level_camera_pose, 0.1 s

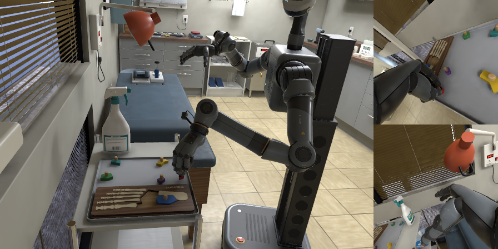R 52 284 1388, -35 54 -76, -94 -17 31, 96, tips 17 -13 122, 29 106 124, 6 107 125, -18 107 121. L 18 548 862, -2 100 -3, 55 3 84, 2, tips 17 -37 123, 24 -56 124, 6 -54 124, -13 -40 62. Camera 1414, 3 40 92, 100 -6 0
R513571597465554424406483531096t500500500i500500500m500500500r500500500 L504637466498600497555503584002t500500500i500500500m500500500r500500500

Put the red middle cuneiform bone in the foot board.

L504632465497600498559503581000t501489496i499506497m500506497r500500497
